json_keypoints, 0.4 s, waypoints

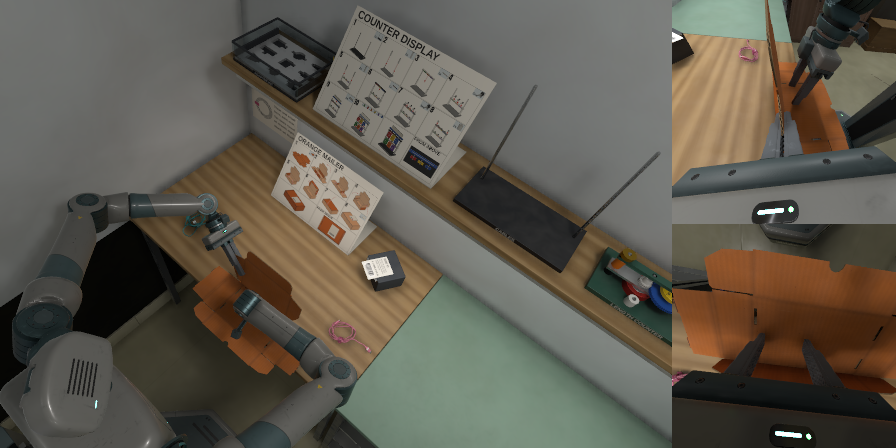R 532 43 837, 21 0 -98, -1 100 0, 70. L 593 203 937, -14 -77 -62, -97 -1 23, 2. Base. Camera 145 -397 2308, 49 30 -82, 64 -76 11
{"right": {"points": [507.4, 43.1, 954.3, 532.5, -1.9, 837.0, 531.5, 87.8, 836.7]}, "left": {"points": [610.0, 295.0, 1011.4, 582.2, 202.6, 939.3, 604.0, 202.8, 934.1]}, "base": [0.0, 0.0, 0.000]}

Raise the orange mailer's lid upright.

{"right": {"points": [507.6, 43.7, 942.5, 531.8, -3.1, 825.7, 532.0, 86.9, 824.3]}, "left": {"points": [605.4, 294.0, 1006.6, 576.1, 202.4, 934.0, 598.5, 202.4, 928.5]}, "base": [0.1, -0.1, -0.001]}
